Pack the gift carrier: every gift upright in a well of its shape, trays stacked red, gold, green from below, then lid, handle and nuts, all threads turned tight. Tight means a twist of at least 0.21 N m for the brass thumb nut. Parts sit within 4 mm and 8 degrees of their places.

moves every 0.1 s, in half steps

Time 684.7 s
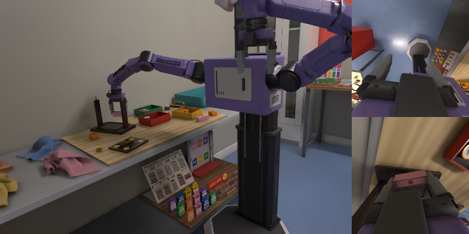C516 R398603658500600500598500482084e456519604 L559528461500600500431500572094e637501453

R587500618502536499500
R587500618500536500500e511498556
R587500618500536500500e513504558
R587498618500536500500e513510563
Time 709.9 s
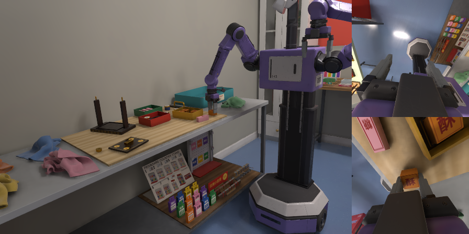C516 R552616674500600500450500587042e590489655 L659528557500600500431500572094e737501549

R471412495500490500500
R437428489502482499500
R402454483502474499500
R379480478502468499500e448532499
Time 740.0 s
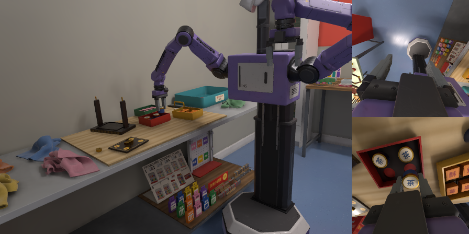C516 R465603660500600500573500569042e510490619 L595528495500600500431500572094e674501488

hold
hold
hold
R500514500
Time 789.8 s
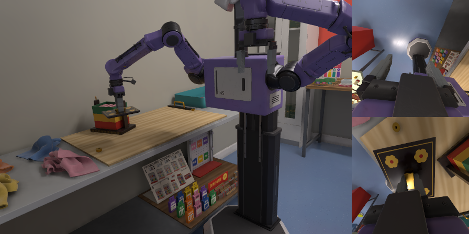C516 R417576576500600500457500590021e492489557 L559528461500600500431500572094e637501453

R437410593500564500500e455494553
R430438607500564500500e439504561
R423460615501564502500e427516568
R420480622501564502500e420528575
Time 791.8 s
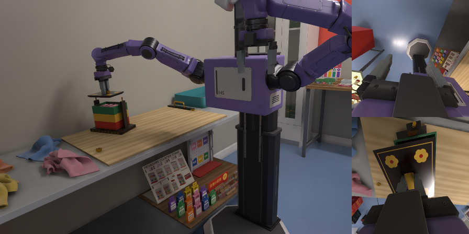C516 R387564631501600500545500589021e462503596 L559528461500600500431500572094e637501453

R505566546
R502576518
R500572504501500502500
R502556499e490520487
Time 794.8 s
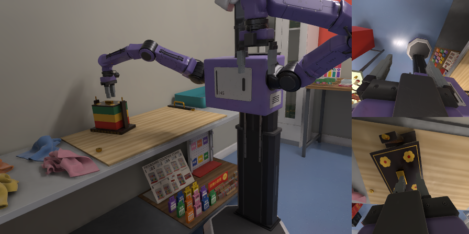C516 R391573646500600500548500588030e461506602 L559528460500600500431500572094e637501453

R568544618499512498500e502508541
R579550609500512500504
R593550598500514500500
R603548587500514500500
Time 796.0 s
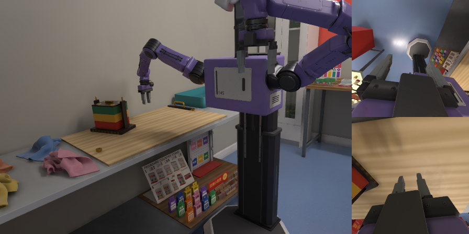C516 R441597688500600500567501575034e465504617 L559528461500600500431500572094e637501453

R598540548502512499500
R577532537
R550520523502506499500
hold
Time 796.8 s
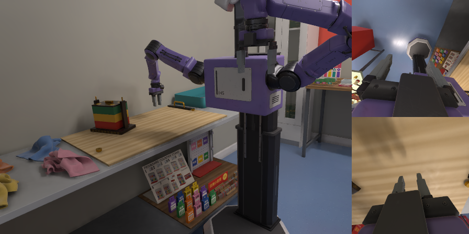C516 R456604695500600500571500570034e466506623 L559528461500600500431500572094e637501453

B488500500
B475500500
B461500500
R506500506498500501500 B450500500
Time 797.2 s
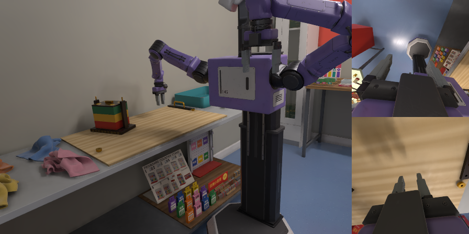C516 R464604702500600501571499570034e473506629 L566528468500600500431500572094e644501459

B441500500
B435500500
B433500500
B434500500
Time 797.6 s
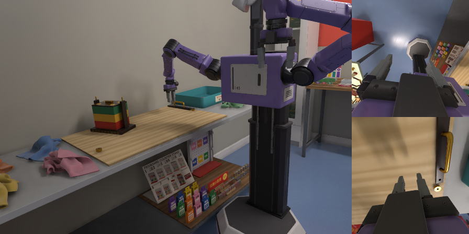C516 R484604721500600500571500570034e491506647 L586528487500600500431500572094e662501477

B438500500
B444500500
B454500500
B466500500
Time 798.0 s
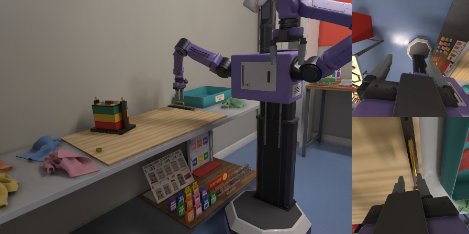C516 R500604736500600500571500570034e508506663 L602527502500600500431500572094e679501493

B480500500
hold
hold
hold
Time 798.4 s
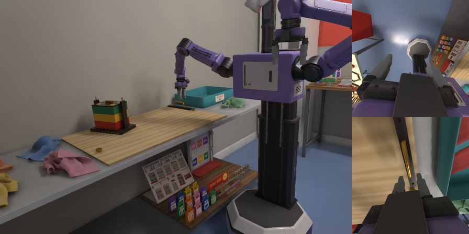C516 R501604738500600500571500570034e512506667 L604528504500600500431500572094e683501496

hold
hold
hold
hold
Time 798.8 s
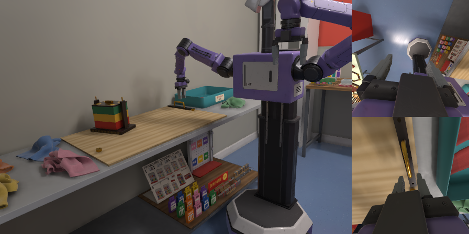C516 R502604738500600500571500570034e511506666 L604527504500600500431500572094e682501496

hold
hold
hold
hold
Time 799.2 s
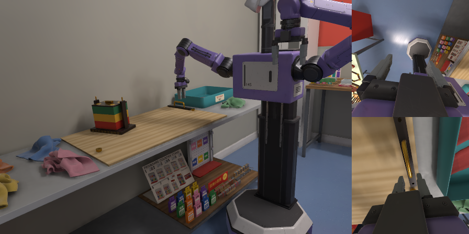C516 R501604738500600500571500570034e511506666 L604528504500600500431500572094e682501496

R498514501
R496528500
R496542500
R496548500
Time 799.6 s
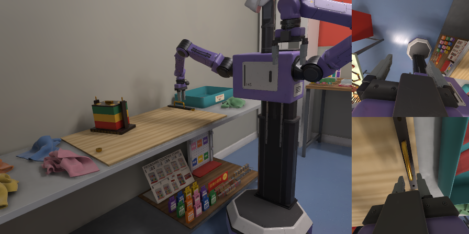C516 R501608738500600500571500570034e511508668 L604528504500600500431500572094e682501496

R498544501
R500538500
hold
R502512499
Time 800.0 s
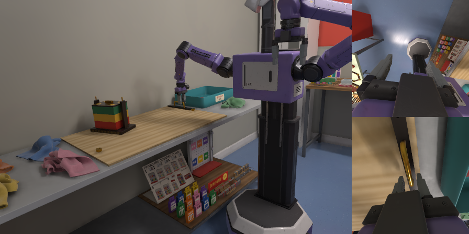C516 R501614738500600500571500570034e511511670 L604528504500600500431500572094e682501496

hold
hold
hold
R500498500500500500466
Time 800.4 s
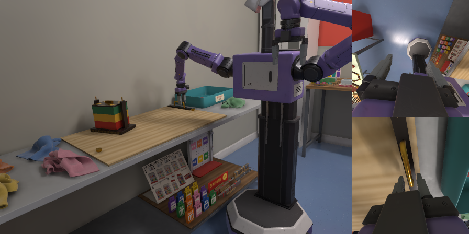C516 R501614738500600500571500570032e511511670 L604528504500600500431500572094e682501496

hold
hold
hold
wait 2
R500474500
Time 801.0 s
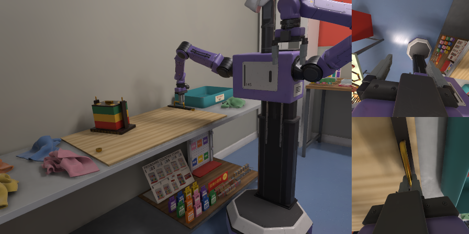C516 R501614738500600500571500570011e511511670 L604528504500600500431500572094e682501496

R499448498
R495412496500496500500
R492392491500494500500
R477380479500488500500e509450450
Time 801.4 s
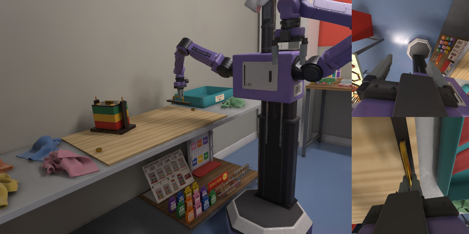C516 R500601737500600500569500572011e512506666 L604528504500600500431500572094e682501496

R464380468500482500500e509450443
R451382459500478500500e510454440
R446384454500478500500
R442384451500478500500
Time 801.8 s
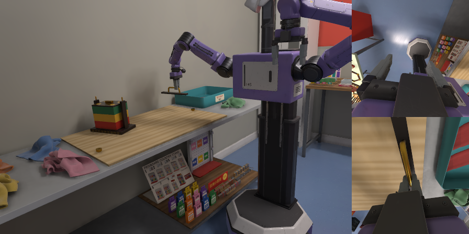C516 R492581731500600500561500579011e514498656 L604528504500600500431500572094e682501496

R442384451500478500500
R446388454500478500500
R447396455498478501500e521472469
R455412462498482501500
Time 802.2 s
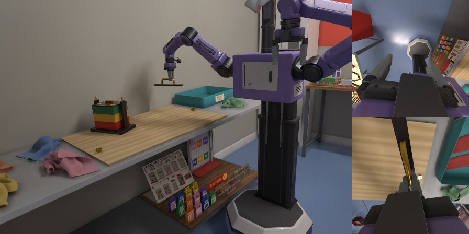C516 R483563723500600500550500586011e517491649 L604528504500600500431500572094e682501496

R463430471500486500500
R477456481500490500500
hold
hold
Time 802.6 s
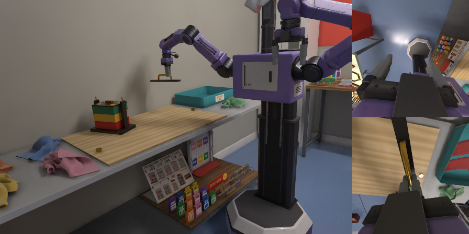C516 R479556720500600500545500589011e519489647 L604528504500600500431500572094e682501496

R500498500
hold
hold
B502500500
B507500500
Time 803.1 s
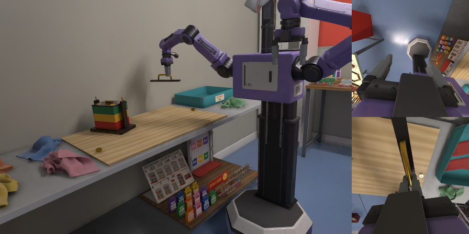C516 R479556720500600500545500589011e519489647 L604527504500600500431500572094e682501496

B515500500
B525500500
B533500500
B541500500
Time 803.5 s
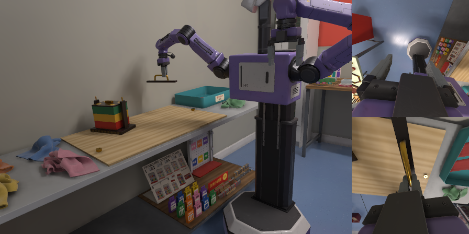C516 R472556713500600500545500589011e513489641 L596527496500600500431500572094e676501490

B548500500
B555500500
B560500500
B565500500
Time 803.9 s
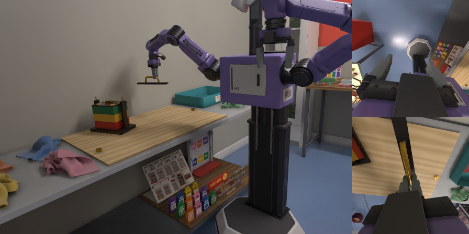C516 R455556697500600500545500589011e497489626 L580527481500600500431500572094e660501475

B569500500
B572500500
B574500500
B576500500
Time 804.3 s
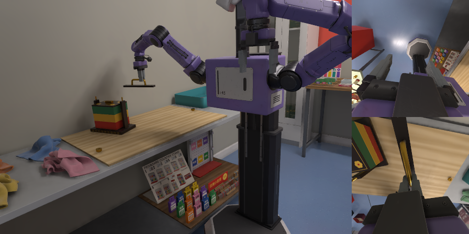C516 R433556676500600500545500589011e476489606 L558528460500600500431500572094e639501455

B576500500
B574500500
B572500500
B569500500
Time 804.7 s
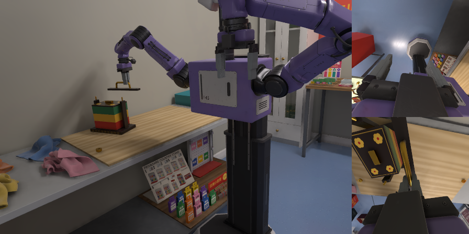C516 R411556655500600500545500589011e454489585 L536528439500600500431500572094e617501434

B565500500
B560500500
B554500500
B548500500
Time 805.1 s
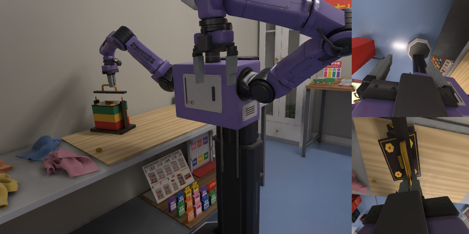C516 R394556638500600500545500589011e436489567 L518528422500600500431500572094e599501416

B541500500
B533500500
B524500500
B515500500
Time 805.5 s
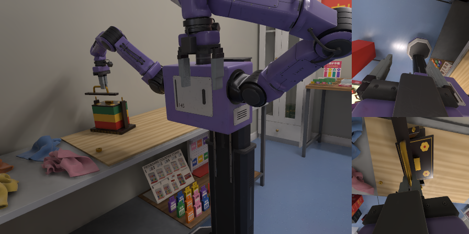C516 R385556630500600500545500589011e426489558 L509528413500600500431500572094e589501406

B507500500
hold
hold
hold
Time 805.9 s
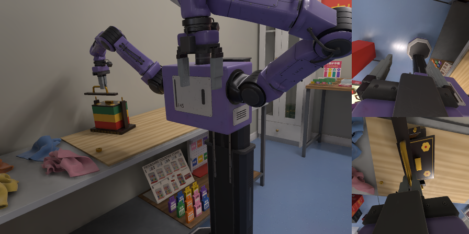C516 R385556630500600500545500589011e424489556 L509527413500600500431500572094e588501405

hold
hold
hold
hold
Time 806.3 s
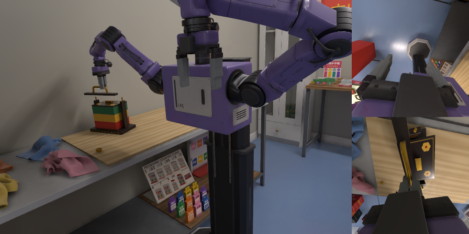C516 R384556629500600500545500589011e424489556 L509528413500600500431500572094e588501405

hold
hold
hold
R520498509
R540500520
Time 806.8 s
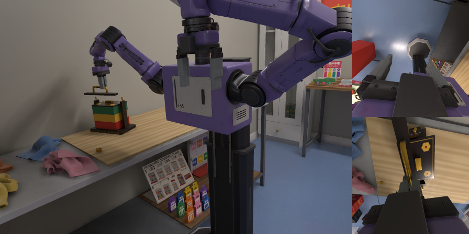C516 R385556629500600500545500589011e425489556 L509528413500600500431500572094e588501405

R553502526
R553506526
R539510518
R523516511
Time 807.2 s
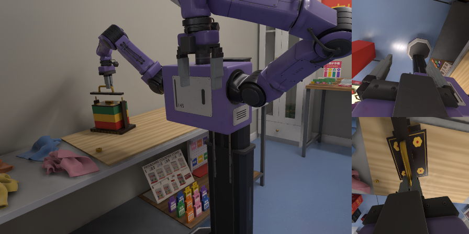C516 R393557634500600500545500589011e426487558 L509527413500600500431500572094e588501405

R510518505
R504520502
R500518500
R500518500
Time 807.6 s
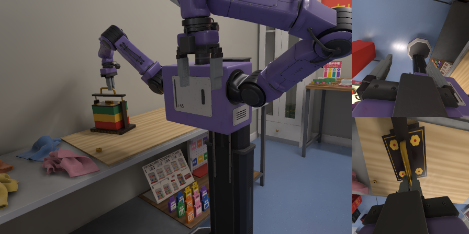C516 R394560634500600500545500589011e426488558 L509528413500600500431500572094e588501405

R500512500
R502508499
Re493506497
hold
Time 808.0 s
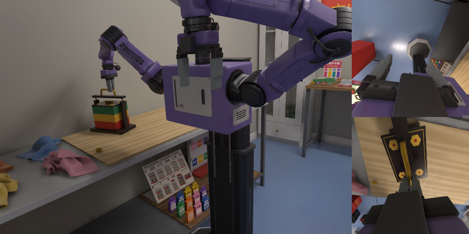C516 R394562634500600500545500589011e425488558 L509528413500600500431500572094e588501405

hold
hold
hold
R500508500
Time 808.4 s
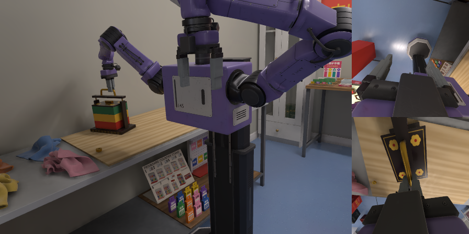C516 R394562634500600500545500589011e425489558 L509528413500600500431500572094e588501405

R500518500
R500524500
R500524500
R500516500
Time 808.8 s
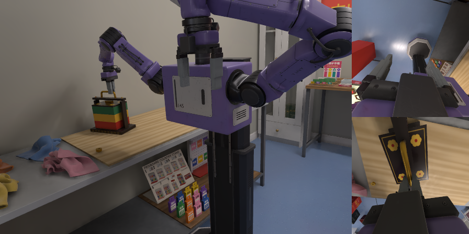C516 R394566634500600500545500589011e424490558 L509528413500600500431500572094e588501405

hold
hold
hold
R502500499500500500510
R500500500500500500508
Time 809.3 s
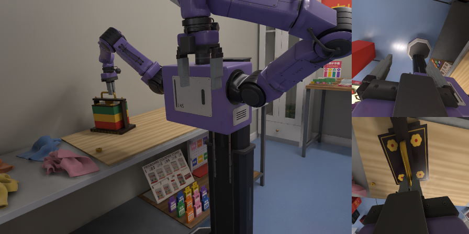C516 R394567634500600500545500589021e424490559 L509528413500600500431500572094e588501405

hold
R500500500
hold
hold
R500474500
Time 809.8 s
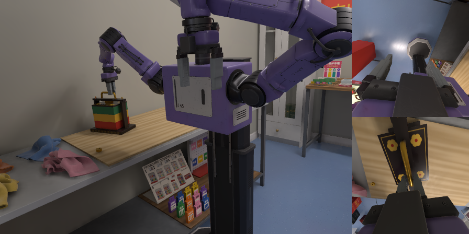C516 R394567634500600500545500589019e424490559 L509528413500600500431500572094e588501405

R500450496500498500500
R499434475500494500500
R498438447500490500500
R498456412500486500500e522476421
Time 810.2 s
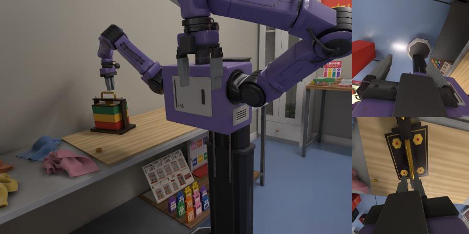C516 R394558631500600500543500590019e427487555 L509527413500600500431500572094e588501405

R493476387500484500500e521480400
R492492369500484500500e526486390
R490500363499484498531e533490390
R490502363499482498500e540494393
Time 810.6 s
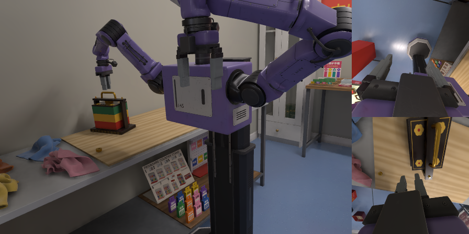C516 R393555612499600501535500594040e431484538 L509528413500600500431500572094e588501405

R493504363499482498500e544498400
R491510364497482499500e547502405
R492520366497482499500e548508410
R491538371497482499500
